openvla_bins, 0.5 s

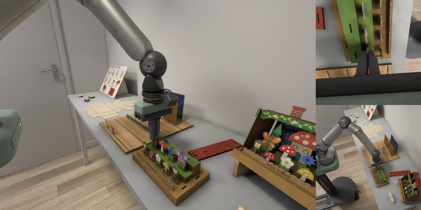R -12 102 473, 1 95 31, -80 19 -57, 2. Base. Camera 315, -1 -95 -30

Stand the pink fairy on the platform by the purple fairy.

128 121 126 128 128 128 30 128 128 128
